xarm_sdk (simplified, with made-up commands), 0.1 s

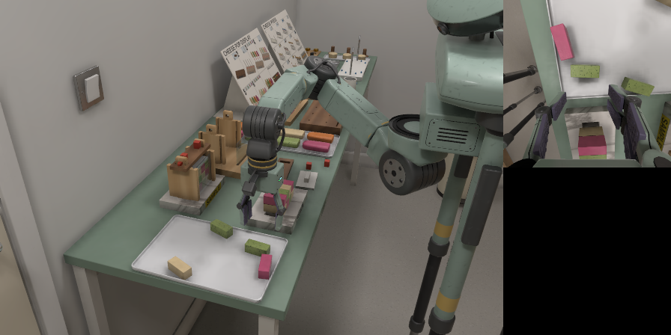R 538 155 75, -1 -1 -100, 100 -9 0, 69. Base. Camera 287 972 694, 28 -83 -49, -95 -32 0
arm.set_servo_cartesian([537.7, 155.4, 74.7, -179.7, 0.6, 84.8])
arm.set_gripper_position(491)
base.move(0.0, 0.0, 0.0)

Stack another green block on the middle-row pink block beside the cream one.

arm.set_servo_cartesian([537.0, 187.2, 59.7, -180.0, 0.2, 83.3])
base.move(0.0, -0.1, 0.0)
